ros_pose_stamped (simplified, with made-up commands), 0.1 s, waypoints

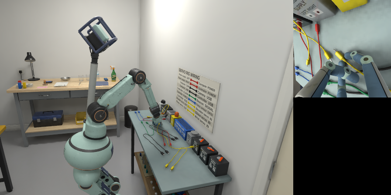R 511 263 17, 34 49 -81, -46 -67 -59, 25, tips 0 29 102, 15 7 146, -15 7 146. Base. Camera -10 -1205 795, 25 92 -32, 97 -25 3
pose: {position: {x: 0.5105, y: 0.2627, z: 0.0173}, orientation: {x: -0.908, y: 0.281, z: -0.093, w: 0.296}}
gripper: {position: 0.0246}
thumb: {thumb_x: 0.0000, thumb_y: 0.0287, thumb_z: 0.1022}
index: {index_x: 0.0146, index_y: 0.0070, index_z: 0.1459}
middle: {middle_x: -0.0145, middle_y: 0.0066, middle_z: 0.1461}
base: {forward: 0.0000, left: 0.0000, turn_left: 0.000}

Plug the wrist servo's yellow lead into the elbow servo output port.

pose: {position: {x: 0.5108, y: 0.2631, z: 0.0147}, orientation: {x: -0.908, y: 0.281, z: -0.093, w: 0.295}}
gripper: {position: 0.0302}
thumb: {thumb_x: 0.0000, thumb_y: 0.0286, thumb_z: 0.1018}
index: {index_x: 0.0155, index_y: 0.0130, index_z: 0.1488}
middle: {middle_x: -0.0154, middle_y: 0.0148, middle_z: 0.1478}
base: {forward: 0.0000, left: 0.0003, turn_left: 0.000}
